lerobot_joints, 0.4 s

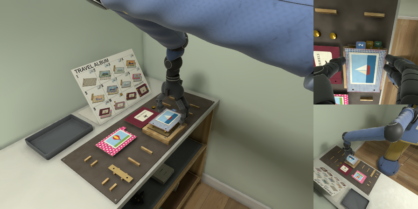R joints 102 16 116 98 59 8 -3, 522 -788 65, -1 1 -100, -94 34 2, 105, tips 0 -66 176, 15 62 178, -15 62 178. Torso joints 745. Base. Camera 358 16 633, 24 -81 -53, -96 -29 0
{"j1.pos": 101.8, "j2.pos": 15.8, "j3.pos": 116.2, "j4.pos": 98.0, "j5.pos": 59.3, "j6.pos": 7.9, "j7.pos": -3.0, "grip.pos": 69, "thumb_x.pos": 0.0, "thumb_y.pos": -66.1, "thumb_z.pos": 176.2, "index_x.pos": 15.2, "index_y.pos": 61.7, "index_z.pos": 178.0, "middle_x.pos": -15.2, "middle_y.pos": 62.1, "middle_z.pos": 178.0, "t1.pos": 745.2, "forward.pos": 0.0, "left.pos": 0.0, "turn_left.pos": 0.0}

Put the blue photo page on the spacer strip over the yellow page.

{"j1.pos": 101.3, "j2.pos": 15.7, "j3.pos": 116.8, "j4.pos": 97.9, "j5.pos": 58.8, "j6.pos": 7.1, "j7.pos": -2.3, "grip.pos": 60, "thumb_x.pos": 0.0, "thumb_y.pos": -58.1, "thumb_z.pos": 177.2, "index_x.pos": 15.2, "index_y.pos": 55.6, "index_z.pos": 178.0, "middle_x.pos": -15.2, "middle_y.pos": 57.0, "middle_z.pos": 178.0, "t1.pos": 745.2, "forward.pos": 0.0, "left.pos": 0.0, "turn_left.pos": 0.0}
